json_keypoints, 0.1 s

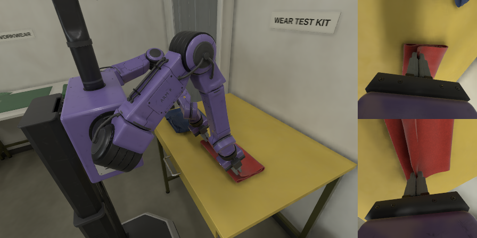R 486 -209 889, 40 0 -92, 92 0 40, 6. L 487 39 890, 41 0 -91, 91 0 41, 6. Base. Camera 86 -627 1502, 31 79 -53, 91 -40 -8
{"right": {"points": [437.4, -208.6, 998.7, 473.7, -208.9, 883.6, 497.9, -209.0, 894.2]}, "left": {"points": [438.3, 39.2, 999.1, 499.2, 38.8, 894.8, 475.2, 38.8, 884.2]}, "base": [0.0, 0.0, 0.000]}

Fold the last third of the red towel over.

{"right": {"points": [430.5, -207.6, 994.5, 463.6, -207.9, 877.5, 498.5, -207.9, 893.7]}, "left": {"points": [432.5, 38.3, 995.0, 500.4, 38.7, 894.2, 465.7, 38.9, 878.1]}}
